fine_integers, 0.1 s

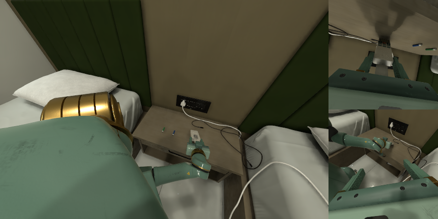R 453 -73 288, 13 85 -52, 97 1 26, 110. L 554 311 90, 53 72 -44, -80 59 0, 52. Camera 240 75 680, 29 66 -69, 91 -41 0
45266,-7303,28844,-15309,-17919,-11304,11000,55361,31107,9049,-9371,18599,5821,5185

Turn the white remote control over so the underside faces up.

45268,-7290,28850,-15306,-17927,-11311,11000,54691,30218,7565,-10132,20099,5150,4657
